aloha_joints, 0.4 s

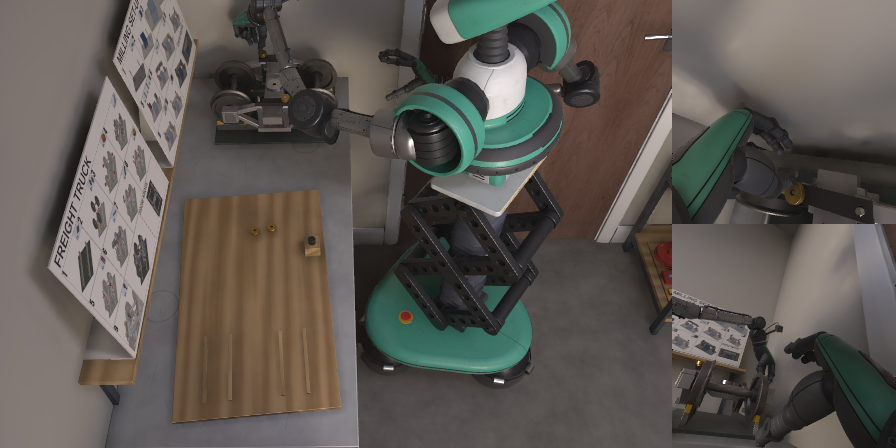R joints -29 34 -13 126 11 37 26, 363 -97 90, 70 69 -15, 29 -9 95, 96, tips 15 -12 123, 21 106 124, 4 106 125, -13 107 122, -28 104 102. L joints 80 13 -51 59 45 -75 18, 694 59 147, 0 0 -100, -96 29 0, 23, tips 15 -31 123, 23 -69 125, 6 -69 125, -10 -40 66, -21 -39 60. Torso joints 253. Base. Camera -401 1117 1299, 37 -48 -79, -79 -61 -1
[1.397, 0.219, -0.884, 1.032, 0.784, -1.300, 0.306, 0.24, 0.015, -0.031, 0.123, 0.023, -0.069, 0.125, 0.006, -0.069, 0.125, -0.010, -0.040, 0.066, -0.021, -0.039, 0.060, -0.514, 0.601, -0.228, 2.191, 0.191, 0.644, 0.446, 1.00, 0.015, -0.012, 0.123, 0.021, 0.106, 0.124, 0.004, 0.106, 0.125, -0.013, 0.107, 0.122, -0.028, 0.104, 0.102, 0.253, 0.000, 0.000, 0.000]

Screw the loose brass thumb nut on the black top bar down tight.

[1.353, 0.298, -0.903, 1.194, 0.793, -1.338, 0.377, 0.30, 0.017, -0.025, 0.125, 0.023, -0.069, 0.125, 0.006, -0.069, 0.125, -0.010, -0.040, 0.066, -0.021, -0.039, 0.059, -0.513, 0.600, -0.231, 2.186, 0.190, 0.647, 0.446, 1.00, 0.015, -0.012, 0.123, 0.021, 0.106, 0.124, 0.004, 0.106, 0.125, -0.013, 0.107, 0.122, -0.028, 0.104, 0.102, 0.254, 0.000, 0.000, 0.000]
